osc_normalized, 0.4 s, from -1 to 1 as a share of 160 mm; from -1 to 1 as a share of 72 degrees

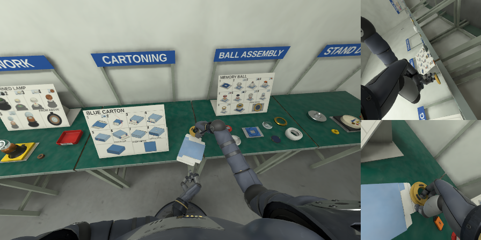R 547 -171 48, 0 0 -100, 92 38 0, 7, tips 15 32 124, 15 63 125, 7 45 63, -10 43 56, -22 42 51. L 311 -76 63, 99 2 -15, -3 100 -8, 0, tips 21 -44 80, 17 -48 125, 6 -43 75, -10 -40 66, -22 -39 60. Base. Head -6 50. Camera 127 -8 713, 64 -7 -77, -10 -99 0

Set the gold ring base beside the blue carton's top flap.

[0.000, 0.000, 0.000, 0.000, 0.000, 0.000, 1.00, 0.000, 0.000, 0.000, 0.000, 0.000, 0.000, 0.000, 0.000, 0.000, 0.000, 0.000, 0.000, 0.000, 0.000, 0.000, -0.164, -0.289, -0.275, 0.021, -0.020, -0.027, 1.00, 0.000, 0.000, 0.000, 0.000, 0.000, 0.000, 0.000, 0.000, 0.000, 0.000, 0.000, 0.000, 0.000, 0.000, 0.000, 0.000, 0.000, 0.000, 0.000, 0.000]
